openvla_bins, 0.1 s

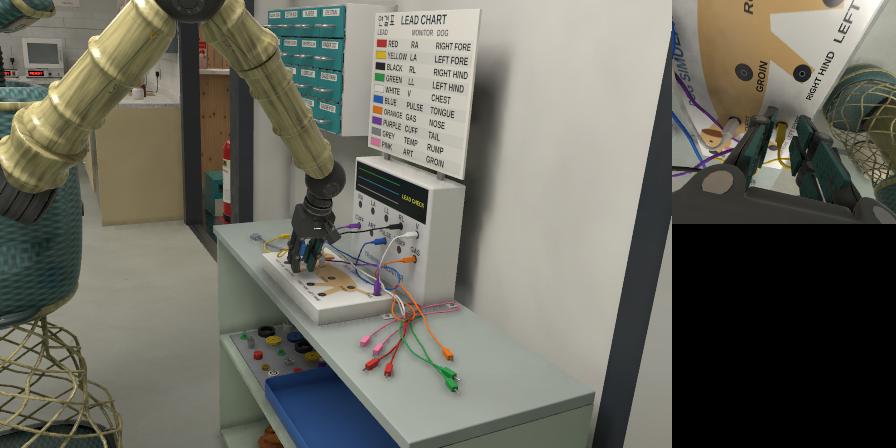R -80 83 1416, -25 78 58, -90 3 -44, 27. Base. Camera 1328, 4 -96 -29

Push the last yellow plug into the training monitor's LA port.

129 119 124 128 128 128 61 128 128 128
